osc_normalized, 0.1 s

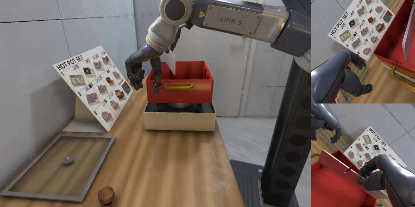R 398 209 280, 6 3 -100, 88 48 6, 0, tips 15 41 125, 24 55 125, 6 54 126, -10 42 56, -22 42 51. L 402 415 207, 0 0 -100, -97 26 0, 50, tips 15 -14 125, 24 -79 126, 6 -79 125, -10 -40 66, -21 -39 59. Base. Camera 176 883 399, 36 -83 -43, -93 -37 -5

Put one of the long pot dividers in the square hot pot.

[-0.005, -0.004, -0.018, -0.019, -0.005, 0.028, 1.00, -0.006, -0.011, 0.007, -0.003, -0.007, 0.000, 0.000, 0.000, 0.000, 0.000, 0.000, 0.000, 0.000, 0.000, 0.000, 0.000, 0.000, 0.000, 0.000, 0.000, 0.000, -0.04, 0.000, 0.000, 0.000, 0.000, 0.000, 0.000, 0.000, 0.000, 0.000, 0.000, 0.000, 0.000, 0.000, 0.000, 0.000, 0.000, 0.000, 0.000]
